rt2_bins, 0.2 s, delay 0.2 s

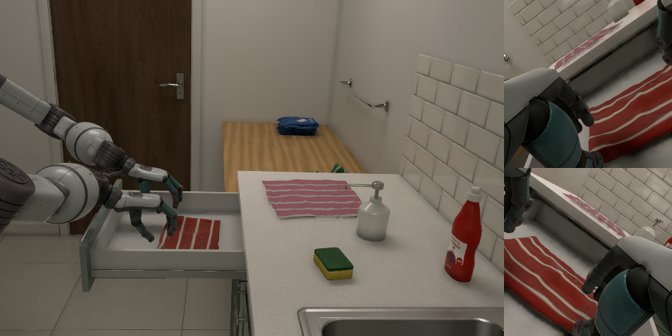R 609 -282 837, 36 -8 -93, 91 -19 37, 40, tips 21 28 153, 30 88 154, 6 88 154. L 677 -107 840, 35 -16 -92, -85 37 -38, 40, tips 21 -28 153, 30 -88 154, 6 -88 155. Base. Camera 303 -1547 1503, 41 85 -33, 91 -41 5

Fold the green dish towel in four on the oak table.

0 128 128 146 128 128 128 169 128 128 128 128 128 128 128 128 128 127 128 146 128 128 128 170 128 128 128 128 128 128 128 128 128 128 128 128
